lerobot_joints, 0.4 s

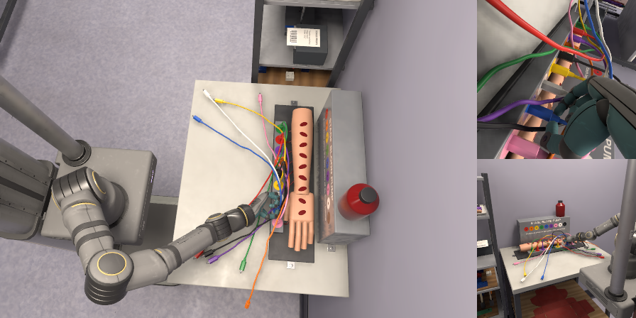R joints 59 66 57 114 133 23 87, 590 38 885, 88 -11 -47, 17 98 9, 3, tips 14 28 90, 15 51 91, 5 36 58. Torso joints 552. Base. Camera 486 -191 1901, -4 35 -94, 100 8 -1
{"j1.pos": 58.6, "j2.pos": 65.8, "j3.pos": 56.7, "j4.pos": 114.4, "j5.pos": 133.3, "j6.pos": 22.7, "j7.pos": 86.7, "grip.pos": 3, "thumb_x.pos": 14.4, "thumb_y.pos": 28.5, "thumb_z.pos": 90.3, "index_x.pos": 15.0, "index_y.pos": 51.2, "index_z.pos": 91.2, "middle_x.pos": 5.1, "middle_y.pos": 36.5, "middle_z.pos": 58.3, "t1.pos": 551.7, "forward.pos": 0.0, "left.pos": 0.0, "turn_left.pos": 0.0}

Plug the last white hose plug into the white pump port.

{"j1.pos": 59.2, "j2.pos": 64.5, "j3.pos": 56.9, "j4.pos": 116.0, "j5.pos": 134.1, "j6.pos": 23.3, "j7.pos": 86.5, "grip.pos": 8, "thumb_x.pos": 14.5, "thumb_y.pos": 26.2, "thumb_z.pos": 90.4, "index_x.pos": 14.4, "index_y.pos": 53.6, "index_z.pos": 91.5, "middle_x.pos": 5.1, "middle_y.pos": 36.3, "middle_z.pos": 61.1, "t1.pos": 551.8, "forward.pos": 0.0, "left.pos": -0.1, "turn_left.pos": 0.0}
